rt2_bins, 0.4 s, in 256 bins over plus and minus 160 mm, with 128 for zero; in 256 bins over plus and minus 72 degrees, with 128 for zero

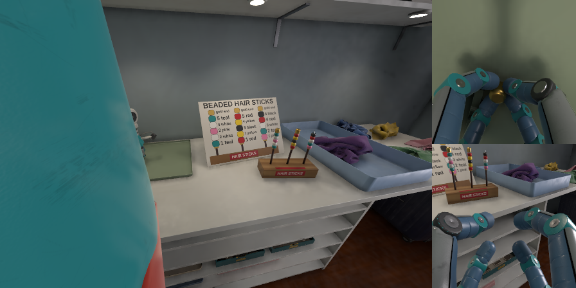R 319 -28 141, 85 53 0, 38 -61 -70, 30, tips 0 -22 123, 22 0 123, 0 21 123, -22 0 123. L 112 749 17, 0 0 -100, 67 -75 0, 11, tips 0 8 123, 15 0 123, 0 -16 123, -9 0 123. Base. Head 58 28. Camera 124 78 404, 47 75 -47, 85 -53 0

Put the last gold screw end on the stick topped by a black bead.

0 128 128 128 128 128 128 196 128 128 128 128 128 128 128 128 128 128 128 128 128 128 165 128 128 131 255 128 128 128 127 128 128 128 128 128 129 128 127 128 128 128 128 128
